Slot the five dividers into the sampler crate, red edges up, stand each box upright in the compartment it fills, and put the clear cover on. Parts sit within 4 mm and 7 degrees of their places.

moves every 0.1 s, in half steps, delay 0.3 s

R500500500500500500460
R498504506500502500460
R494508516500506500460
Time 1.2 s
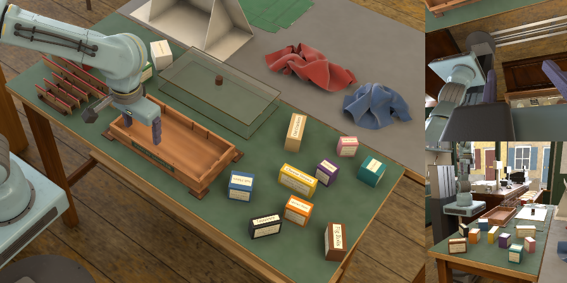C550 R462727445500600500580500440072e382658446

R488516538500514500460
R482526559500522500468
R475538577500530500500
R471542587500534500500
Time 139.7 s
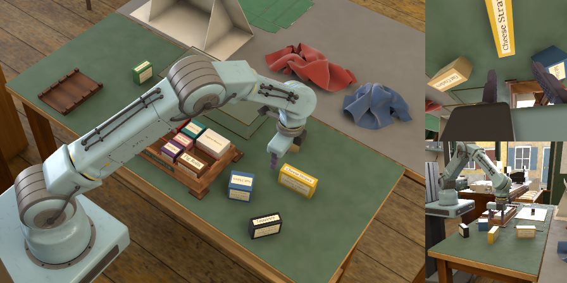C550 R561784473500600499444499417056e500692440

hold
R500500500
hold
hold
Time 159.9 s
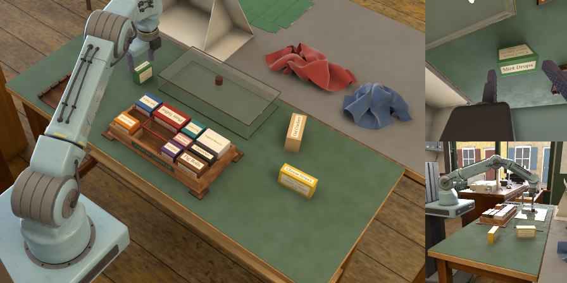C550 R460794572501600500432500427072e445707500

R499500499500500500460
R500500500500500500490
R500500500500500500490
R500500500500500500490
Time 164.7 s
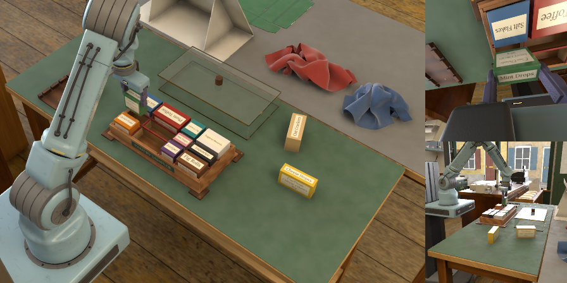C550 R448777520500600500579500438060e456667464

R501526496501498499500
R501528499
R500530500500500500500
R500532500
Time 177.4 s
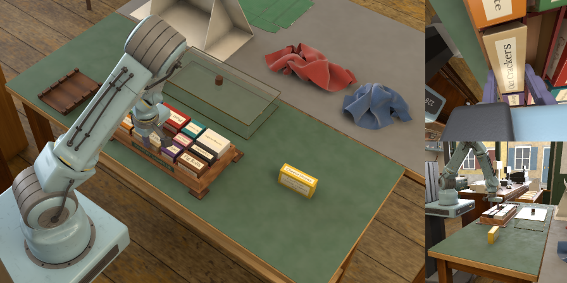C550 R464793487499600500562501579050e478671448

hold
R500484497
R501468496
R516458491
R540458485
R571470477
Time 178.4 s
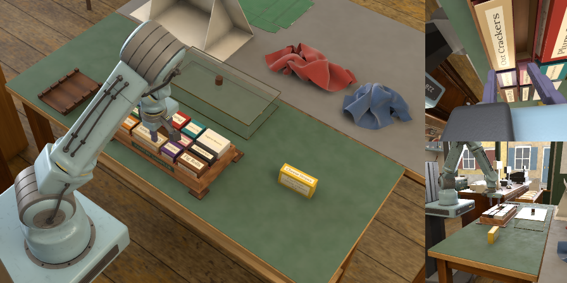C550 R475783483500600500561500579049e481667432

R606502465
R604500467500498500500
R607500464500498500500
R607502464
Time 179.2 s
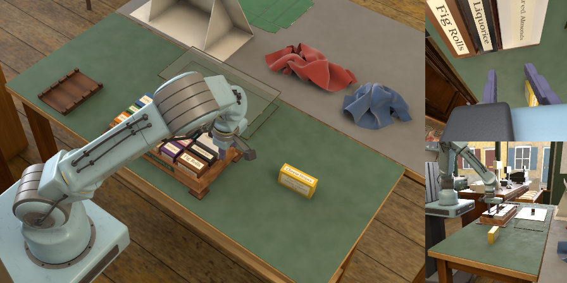C550 R525784467499600500558501581045e497679412

R606502465501498499500
R606500465501496499500
R601500467
R590500471
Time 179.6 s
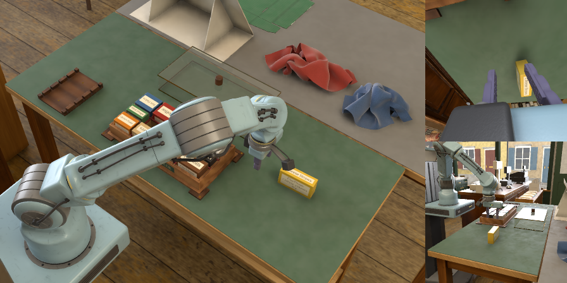C550 R548784459500600500557500582045e504688407

R576502474500498500500
R556500483
R533500490
R514500496
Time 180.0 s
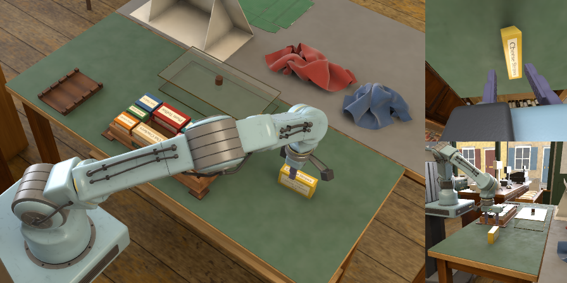C550 R566784453500600500556500583045e509698407

hold
R500500500
hold
hold
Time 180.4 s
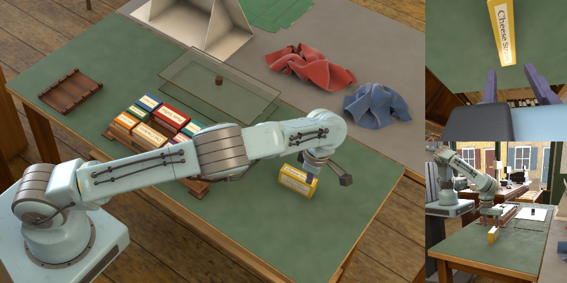C550 R572784451500600500555500583045e511701408

hold
R488506511
R474514520e499496499
R466524526e500498500
R466532526e500500506
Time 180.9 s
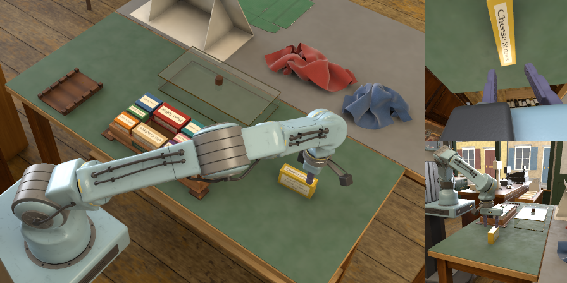C550 R571785452500600500555500583045e510701408

R477532520e502506507
R492526509e504512504
R502514504
R505506507
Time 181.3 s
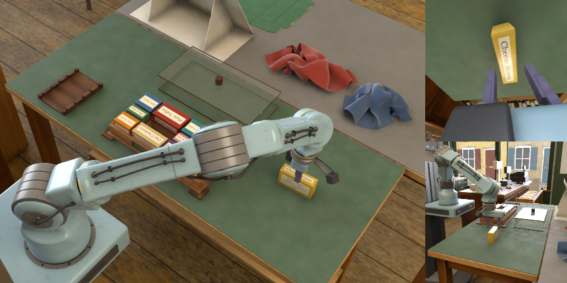C550 R565791457500600500555500583045e511701409

hold
R501500501
R500498500500500500460
R500500500500500500460
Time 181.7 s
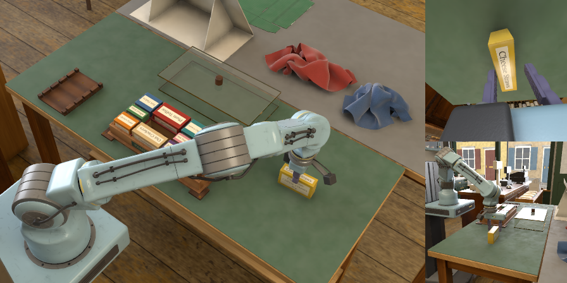C550 R565793458500600500555500583045e511703410

R500500500500500500460
R500500500500500500465
hold
hold
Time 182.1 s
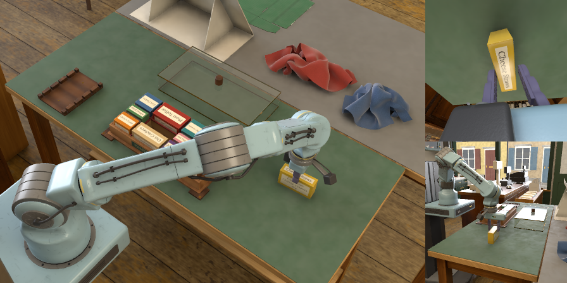C550 R565793458500600500555500583030e511703410

hold
hold
R500484500
R500466500
R500436500
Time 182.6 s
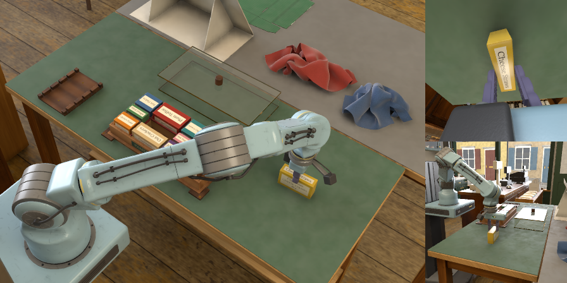C550 R565793458500600500555500583029e511703410

R497416503
R481414510
R461428516
R436456526500502500500e469450496
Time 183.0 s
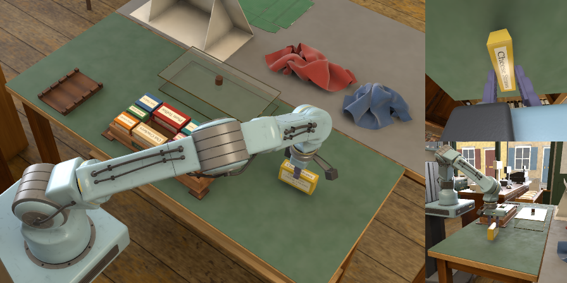C550 R565780458500600500555500583029e508696410

R414480536e469454499
R405494541500502500500e469456507
R403500542500502500500e470460513
R405502541
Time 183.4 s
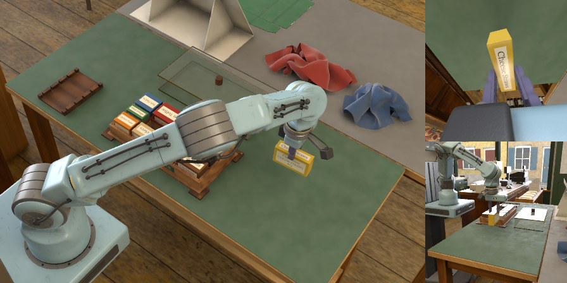C550 R555770462500600500556500583029e501684410

R405502541500502500500
R405502541
R405502541499504501500
R405502541
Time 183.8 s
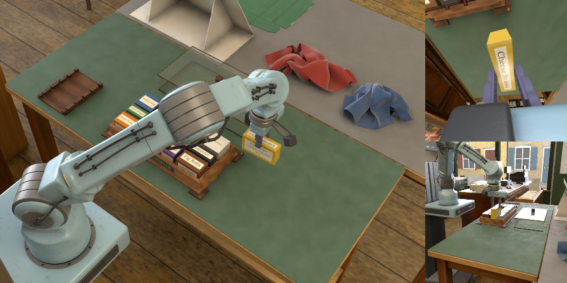C550 R531770472500600500557500582029e494676414

R406502539e476478527
R405500541501502501500
R403500542
R405502541500502500500
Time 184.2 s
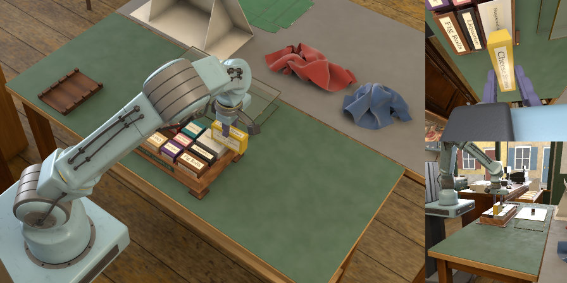C550 R513771480500600499559501581029e488670420

R405502541
R405502541500502500500
R409504539
R421506534500502500500e480498541
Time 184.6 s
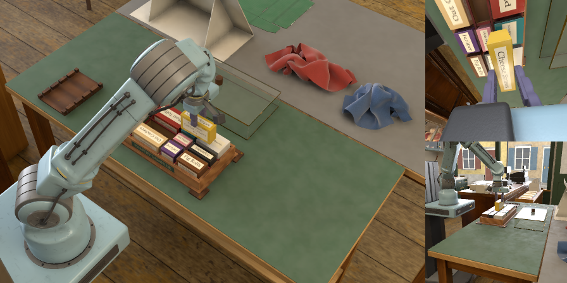C550 R492771489500600500560500580029e481666429

R435510528
R460516518501502501500
R482516508
R496510502
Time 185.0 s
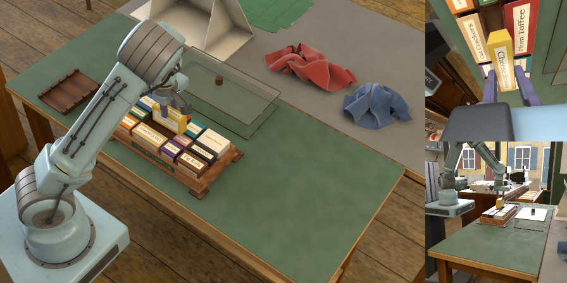C550 R472772498500600499561501579029e476665439

hold
R500500500
hold
hold
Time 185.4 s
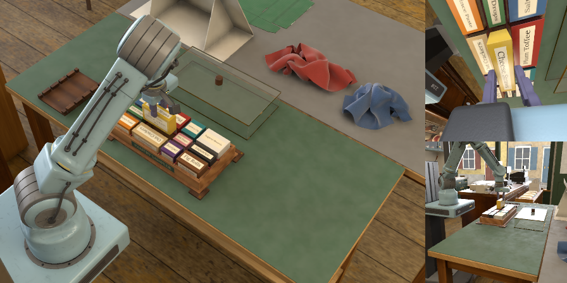C550 R470775499499600500562501579029e476666441

R503510497
R503522497
R501530499
R503532500
R500534500
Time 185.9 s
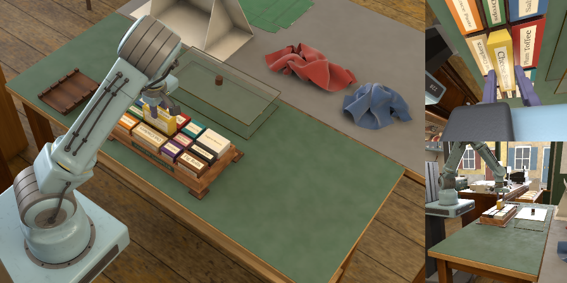C550 R470778498499600500562501579029e477667442

R500536500
R500532500
R500524500
R500512500
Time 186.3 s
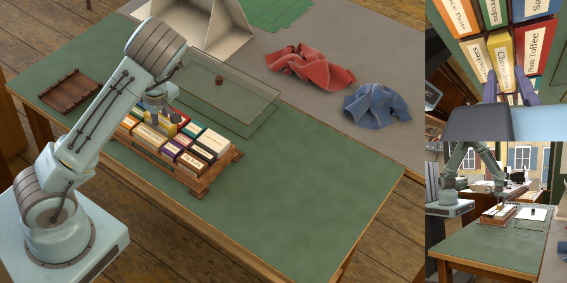C550 R470785498499600500561501579029e479671447

R500504500
hold
hold
hold
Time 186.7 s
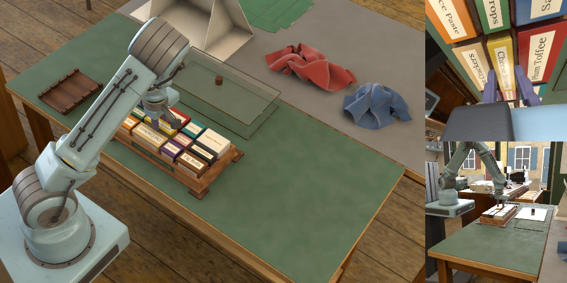C550 R470788498499600500561501579029e480673449

R500500500500498500510
R500500500500498500508
hold
hold
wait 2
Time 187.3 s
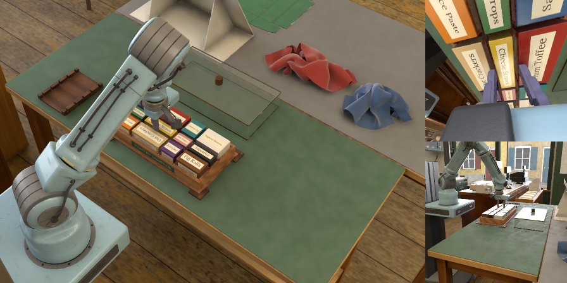C550 R470788498499600500561501579037e480673449

R500486497
R500472497
R506460505500508500500
R514456518500518500500
R523466528500526500500
R528478535500532500500
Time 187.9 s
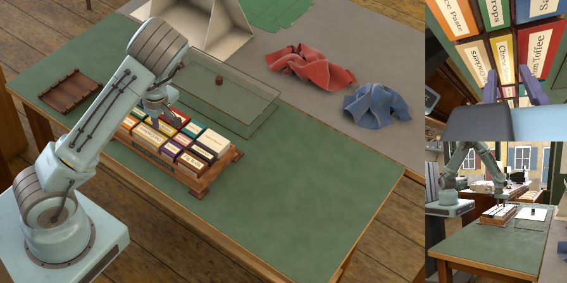C550 R471783498499600500563500578037e478670446

R529490539500536500500e506512514
R528496538500536500507e508516518
R529498537500536500500e505516521
R529500537501536499500e504516522
